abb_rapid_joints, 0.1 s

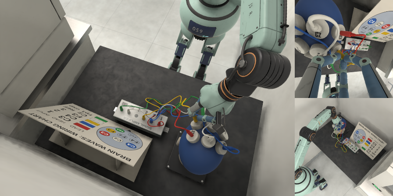R joints -15 43 54 -20 72 130, 649 93 279, 15 -27 -95, -34 -92 21, 7, tips 0 -18 147, 6 5 144, -8 4 144. Torso joints 287. Base. Camera 897 37 839, -39 -17 -91, -39 92 -1
MoveAbsJ [-14.9,43.0,54.3,-20.3,72.5,129.6], vmax, fine, tool0;
g_MoveTo 6.6;
Set_thumb [0.0,-17.7,146.6];
Set_index [6.0,4.9,144.0];
Set_middle [-7.6,3.6,144.3];
Set_torso [286.7];
Set_base [0.0,0.0,0.0];

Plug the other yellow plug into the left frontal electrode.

MoveAbsJ [-15.4,45.0,51.8,-20.2,73.0,129.7], vmax, fine, tool0;
g_MoveTo 0.0;
Set_thumb [0.0,-18.1,146.8];
Set_index [-5.6,-1.4,136.7];
Set_middle [5.2,-1.0,136.7];
Set_base [0.0,0.1,0.0];
